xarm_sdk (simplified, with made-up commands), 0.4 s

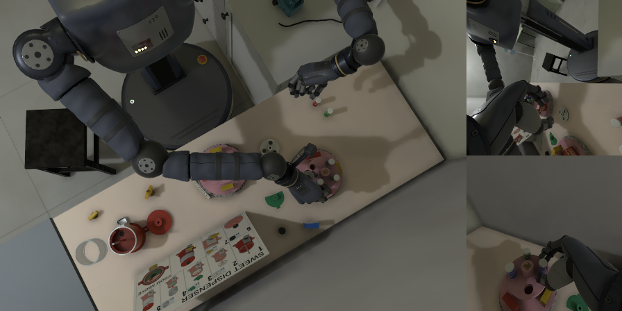R 658 208 134, 3 52 -85, 100 0 4, 29, tips 15 25 124, 24 68 125, 7 69 125, -10 42 59, -21 39 53. L 419 301 202, 33 -34 -88, 72 69 1, 30, tips 15 -24 124, 24 -69 125, 6 -69 125, -10 -40 66, -21 -39 60. Camera 571 -38 1201, -11 7 -99, 53 85 0
right.set_servo_cartesian([658.5, 208.5, 134.2, 177.4, -31.5, 91.6])
right.set_gripper_position(253)
right.move_thumb(15.4, 25.0, 124.1)
right.move_index(24.0, 68.3, 125.2)
right.move_middle(6.6, 68.9, 125.2)
right.move_ring(-10.0, 41.8, 58.8)
right.move_little(-21.3, 39.1, 53.5)
left.set_servo_cartesian([419.4, 300.9, 201.9, 179.5, 28.4, 133.7])
left.set_gripper_position(264)
left.move_thumb(15.0, -24.3, 124.3)
left.move_index(23.7, -69.1, 125.1)
left.move_middle(6.0, -69.1, 125.2)
left.move_ring(-9.9, -40.0, 65.9)
left.move_little(-21.1, -39.1, 59.5)

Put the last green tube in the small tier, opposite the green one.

right.set_servo_cartesian([659.0, 200.6, 147.2, 177.3, -31.5, 91.6])
right.set_gripper_position(267)
right.move_thumb(15.5, 24.2, 124.0)
right.move_index(24.0, 69.2, 125.2)
right.move_middle(6.6, 69.5, 125.2)
right.move_ring(-9.9, 41.1, 63.9)
right.move_little(-20.9, 38.9, 57.8)
left.set_servo_cartesian([429.6, 308.4, 200.2, 179.6, 28.4, 136.7])
left.set_gripper_position(297)
left.move_thumb(15.0, -23.2, 124.3)
left.move_index(23.7, -71.1, 125.1)
left.move_middle(6.0, -71.1, 125.2)
left.move_ring(-10.0, -40.8, 65.0)
left.move_little(-20.9, -39.0, 59.6)
